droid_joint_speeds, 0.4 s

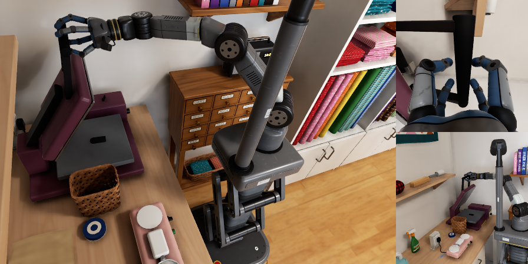R joints -54 39 60 93 35 -52, 300 612 536, 1 100 -10, 71 6 70, 50, tips 0 -31 123, 31 0 123, 0 32 123, -32 0 123. Torso joints 342. Camera -476 576 925, 61 -35 -71, -39 -91 12

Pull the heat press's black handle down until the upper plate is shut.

[0.13, -0.36, 0.67, -0.06, 0.09, -0.16, 0.76, 0.000, 0.015, 0.000, 0.003, 0.000, 0.001, 0.000, 0.002, 0.001, 0.016, 0.000, 0.000, 0.000]
